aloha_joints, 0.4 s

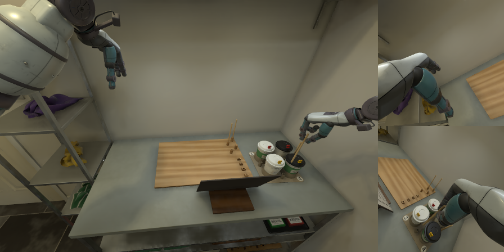R joints 118 92 -113 98 107 -45 -27, 593 -602 305, 9 5 -99, 90 41 10, 0, tips 21 44 153, 25 67 155, 9 55 83. L joints 90 39 -47 100 56 -103 43, 743 196 562, 0 0 -100, -100 0 0, 119, tips 22 14 152, 30 -130 154, 6 -130 154. Torso joints 552. Base. Camera 138 -10 748, 81 -10 -58, -12 -99 0
[1.572, 0.679, -0.813, 1.745, 0.976, -1.799, 0.749, 1.00, 0.022, 0.014, 0.152, 0.030, -0.130, 0.154, 0.006, -0.130, 0.154, 2.059, 1.611, -1.968, 1.715, 1.861, -0.779, -0.466, 0.00, 0.021, 0.044, 0.153, 0.025, 0.067, 0.155, 0.009, 0.055, 0.083, 0.552, 0.000, 0.000, 0.000]

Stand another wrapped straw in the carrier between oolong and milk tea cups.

[1.572, 0.680, -0.812, 1.746, 0.977, -1.799, 0.749, 1.00, 0.022, 0.014, 0.152, 0.030, -0.130, 0.154, 0.006, -0.130, 0.154, 2.035, 1.603, -1.979, 1.705, 1.873, -0.745, -0.486, 0.00, 0.022, 0.048, 0.152, 0.025, 0.063, 0.154, 0.009, 0.055, 0.083, 0.552, 0.000, 0.000, 0.000]
